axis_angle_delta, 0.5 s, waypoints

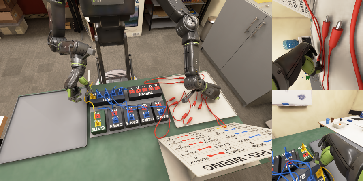R 526 -167 129, 57 28 -77, 65 -73 21, 12, tips 17 28 106, 17 66 108, 6 44 74, -10 40 66, -21 39 60. L 530 517 13, -48 60 -64, -77 -63 -1, 12, tips 17 -28 106, 17 -67 107, 6 -43 74, -10 -40 66, -22 -39 60. Base. Camera 847 -27 625, -54 16 -82, 21 98 5

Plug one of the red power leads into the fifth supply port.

right position: 0.0 -0.1 0.0; rotation: 0.96 0.27 -0.08 0.1; gripper: 1.2; thumb: 0.0 0.0 0.0; index: 0.0 0.0 0.0; middle: 0.0 0.0 0.0; ring: 0.0 0.0 0.0; little: 0.0 0.0 0.0
left position: -0.4 0.3 -0.5; rotation: 0.41 0.83 0.38 0.1; gripper: 1.4; thumb: 0.1 0.1 0.0; index: 0.0 0.0 0.0; middle: 0.0 0.0 0.0; ring: 0.0 0.0 0.0; little: 0.0 0.0 0.0
base: 0.0 0.0 0.0
